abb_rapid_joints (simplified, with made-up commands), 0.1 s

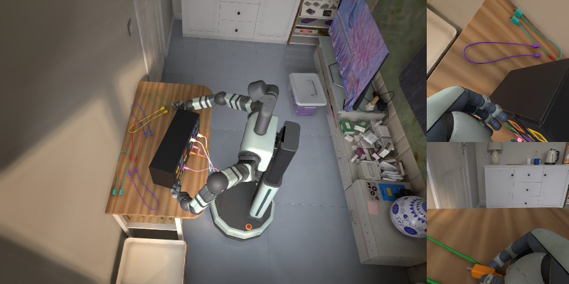R joints 65 28 92 46 34 62 22, 679 -383 17, 73 -15 -66, -19 -98 1, 0, tips 12 31 104, 13 50 106, 6 37 58, -8 34 52. L joints 154 38 -41 120 -43 -22 51, 417 306 219, 28 -94 -19, -43 -30 86, 24, tips 12 -21 104, 18 -58 106, 3 -57 105, -10 -58 102. Torso joints 715. Base. Camera 135 922 1658, 9 -54 -83, -97 -25 5
T_ROB_R: MoveAbsJ [65.0,27.6,92.3,45.9,33.9,62.0,21.6], v10, fine, tool0;
T_ROB_R: g_MoveTo 0.0;
T_ROB_R: Set_thumb [12.3,30.8,104.4];
T_ROB_R: Set_index [13.1,50.0,105.5];
T_ROB_R: Set_middle [5.6,36.9,57.9];
T_ROB_R: Set_ring [-8.4,33.8,51.6];
T_ROB_L: MoveAbsJ [154.4,37.7,-41.1,120.4,-43.0,-21.6,51.4], v10, fine, tool0;
T_ROB_L: g_MoveTo 23.6;
T_ROB_L: Set_thumb [12.4,-21.4,104.1];
T_ROB_L: Set_index [17.6,-57.9,105.6];
T_ROB_L: Set_middle [3.5,-57.3,105.1];
T_ROB_L: Set_ring [-10.4,-57.8,102.2];
Set_torso [715.2];
Set_base [0.0,0.0,0.0];

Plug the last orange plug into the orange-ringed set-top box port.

T_ROB_R: MoveAbsJ [66.3,29.6,94.4,49.7,37.6,64.1,22.6], v200, fine, tool0;
T_ROB_R: Set_thumb [13.8,45.8,98.9];
T_ROB_R: Set_index [15.6,34.8,99.7];
T_ROB_R: Set_middle [5.6,36.9,54.9];
T_ROB_R: Set_ring [-8.4,33.8,49.6];
T_ROB_L: MoveAbsJ [154.5,37.7,-41.2,120.5,-43.0,-21.6,51.4], v10, fine, tool0;
T_ROB_L: g_MoveTo 23.5;
T_ROB_L: Set_thumb [12.6,-21.1,104.1];
T_ROB_L: Set_index [17.6,-57.8,105.6];
T_ROB_L: Set_middle [3.5,-57.5,105.1];
Set_base [-0.2,-0.1,0.0];
